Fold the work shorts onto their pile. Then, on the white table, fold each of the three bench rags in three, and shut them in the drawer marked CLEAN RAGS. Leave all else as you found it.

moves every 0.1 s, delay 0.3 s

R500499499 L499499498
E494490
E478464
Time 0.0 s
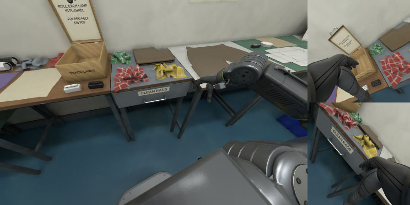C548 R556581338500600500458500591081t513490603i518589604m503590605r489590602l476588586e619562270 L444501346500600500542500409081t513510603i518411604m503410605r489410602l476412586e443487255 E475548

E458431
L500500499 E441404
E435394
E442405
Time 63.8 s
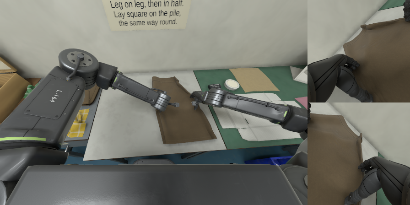C556 R561630338500600500495500600075t513495605i518583605m503583605r490583602l477582589e618564268 L508630334500600500505500400075t513505604i518417606m503417605r489417602l477418589e443549313 E500556

R499503499 L499504499
R499503499 L499504499t499499501
R499503499 L499504499
R499504499 L499503499
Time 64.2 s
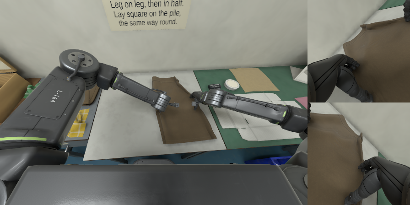C556 R561631338500600500495500600075t513495605i518583605m503583605r490583602l477582589e618565268 L508631334500600500505500400075t513505604i518417606m503417605r490417602l477418589e443550313 E500556

R499504499 L499504499m500501500r500501500l499500500
R499504499 Lt500492502i500504501m500503501r500505500l500503502
R499504499 L499503500t500483502i500508501m500505500
Lt500476501i500512501m500507500
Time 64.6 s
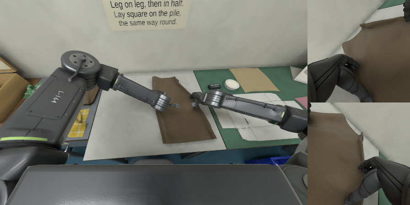C556 R560632338500600500495500600075t512495605i518583605m503583605r490583602l477582589e618565269 L508632334500600500505500400075t513505605i518417606m503417605r489417602l477418589e443550313 E500556

L499502500
R500502499 Lt500489499i500505500r500502500l500501501
Rt501501500m500501500 L499503500t500499499i500501500r500504500l500503501
Lt500504499i500499499
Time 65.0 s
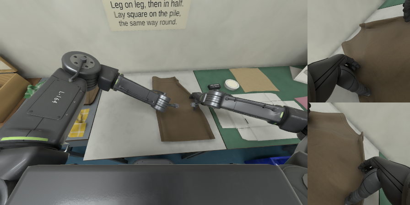C556 R560633338500600501495499600075t512495605i518583605m503583605r490583602l477582589e618566269 L508632334501600500505500400051t513488607i518426607m503422605r490422602l477421590e443551313 E500556

Lt500505499r500504500l500503501
Lt500505499m500502500r500504500l499502500
Rt500501500 Li500501500m500504500r500505500l499503500
Rm501501501 Lm500505500r500505500l499503499
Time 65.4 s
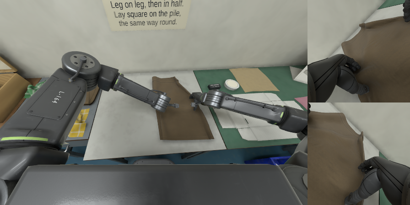C556 R561632338500600501495499600075t513495604i518583605m503583605r490583602l477582589e618566269 L508632334501600500505500400051t513489606i518427606m503423605r490426602l478427592e443551313 E500556

Lr500504500
hold
Rt500506500i500495500m500495500r500495500l500495502 Lt500491499i500506500m500506500r500502500l500500499
Lt501475495i500515498m500510499
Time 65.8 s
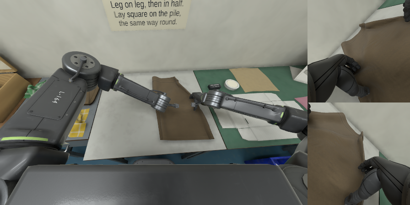C556 R561632338500600501495499600075t513495604i518583605m503583605r490583602l477582589e618566269 L508632334501600500505500400053t513491605i518427606m503426605r490431602l477432592e443551313 E500556

Rt500506500i500495500l500495502 L499503499t503459487i499524496m500515498r500502500l500501500
Rt500507500i500495500m500495500r500495500l500495501 Lt504460483i499526494m501517497r500506500l500506500
Rt500507500i500494500m500495500r500495500l500495500 Lt504471485i499523493m501516497r500511500l500510500
R499503499t500507500i500494500m500495500r500495500l500497500 L498502499t503481489i500521493m500513497r500511500l500511500
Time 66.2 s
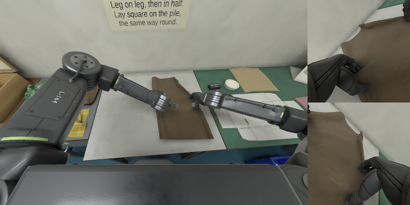C556 R561632338500600501495499600068t513499604i518579605m503580605r490579602l477576592e618566269 L509632334501600500505500400021t514471601i517439604m503435604r490433602l477432591e443551313 E500556

Rt500507500i500494500m500495500r500495500l499500499 Lt503481489i500522493m500513497r500509500l500509500
Rt499507500i500494500m500495500r500495500l499502498 Lt503479487i500522492m500513496r500506500l500506500
R500502499t500507500i500494500m500495500r500495500 L499503499t503478486i499523491m501513496r500505500l500505500
Rt500507501i500494501m500495501r500495500 Lt503477486m501513496r500504499
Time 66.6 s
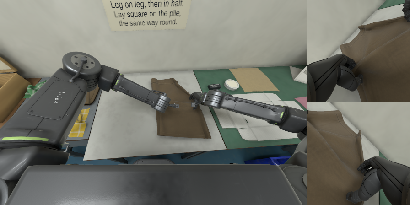C556 R560633338500600501495499600059t513503604i518575605m503576605r490573602l478568593e618566269 L508632334501600501505501400005t515462599i517444604m503444604r490444603l477443592e443551313 E500556

Rt500507501i500494501m500495501r500495500l500498499 Lt503476485i502523492r500504499l500503500
R500503499i500495500m500495500r500495500l500495500 Lt504475484m501512496
Rm500495500r500495500l500494500 Lt504474483i504523491m501513495r500503500l500502500
Ri500496500m500495500r500495500l500494500 Lt504473482r500503500l500502500
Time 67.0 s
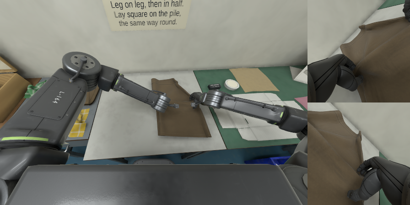C556 R560632338500600501495499600050t513508605i518570606m503571605r490567602l477570591e618566269 L509632335501600501505501400004t514463600i513446604m503447604r489449602l477448592e443551313 E500556

R501503499t500504500i500495500m500495500r500495500l500494500 L499503499t504472482i503524490m500513495r500504500l500502500
Ri500495500m500495500r500495500l500494500
Ri500495500m500495500r500495500l500495500 Ll500501500
Rt499500500i500495500m500495500r500495500l500495500 Lt503471481i501525489m501513494r500503499l500502500
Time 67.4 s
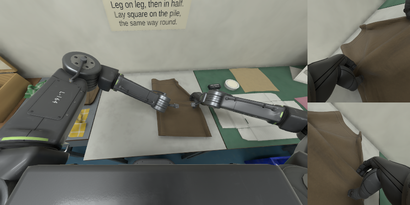C556 R560632338500600500495500600045t513509605i518567606m503566605r490561602l477562591e618566269 L509632335501600501505501400004t515463600i515446605m504448605r489451603l477451592e443551313 E500556

Ri500495500m500495500r500495500l500495500 L499502499
Ri500494500m500495500r500495500l500495500
Ri500494500m500495500r500495500l500495500 L500503499
Ri500494500m500495500r500495500l500495500 L500503499
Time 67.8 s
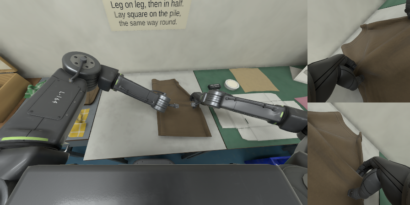C556 R560632338500600500495500600040t513509605i518562606m503561605r490555602l477555592e618566269 L508632335501600501505501400003t516463601i516447605m503449605r489452603l477453592e443551313 E500556

Ri500494500m500495500r500495500l500495500
Ri500493500m500495500r500494500l500495500 Lm500513495
Ri500493500m500495500r500494500l501495500
Ri500492500m500495500r500494500l501495500
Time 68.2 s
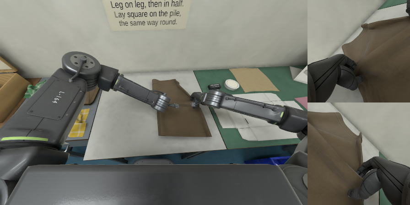C556 R560632338500600501495499600035t513509605i518557606m504556605r490549602l476549592e618566269 L508632334501600501505501400003t516463601i516447605m504449605r489452603l477453592e443551313 E500556

Ri500492499m500495500r500494499l500495500 Li500526489r501503499
R500503498i500491499m500495500r500495499l500495500 L499503499t502470480m502513494
Ri500492499m500495500 Ll500501500
Ri500493499m500495500
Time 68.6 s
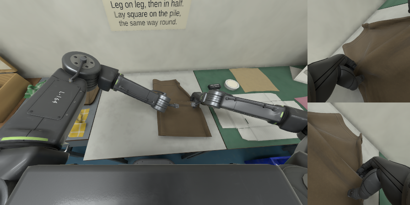C556 R560632338500600501495499600029t513509605i518550606m504550605r490541603l477543592e618566269 L509632335501600501505501400003t516463601i516447605m502450605r489453603l477453592e443551313 E500556

Ri500493498m500495500 Lt502469479i499526488r500503500
Ri500494498m500495500 Lm500513494
Rm500495500
Rt500504500i500498500m500497500
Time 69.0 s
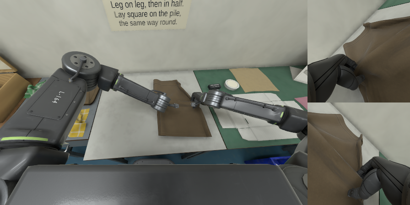C556 R560632338500600500495500600022t513509605i518543605m504544605r490538602l477540592e618566269 L508632334501600501505501400003t517464601i518447606m504450605r490453603l477454592e443551313 E500556

Rt501527495i499494497m500497498 Lm501513494l500501500
R501503499t503543486i498485492m501493495
Rt506551476i497479487m501489493 Lt502468479
Rt506543477 L499503499
